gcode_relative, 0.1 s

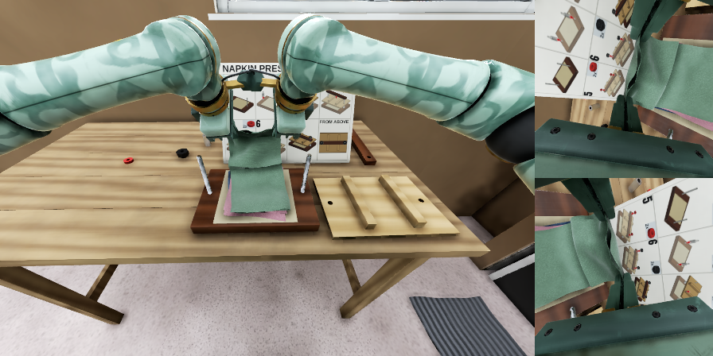R 649 -48 158, 59 14 -80, 81 0 59, 2. L 649 59 156, 58 -14 -80, -81 0 -58, 2. Base. Head -3 41. Camera 248 -4 359, 75 -4 -66, -5 -100 0

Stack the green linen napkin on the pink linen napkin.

T1 G91 G1 X-6.7 Y-0.2 Z-1.3 A-0.1 B-1.8 C0.0 S5.5
T2 G91 G1 X-6.8 Y-0.8 Z-0.8 A0.4 B-1.9 C0.0 S0.0
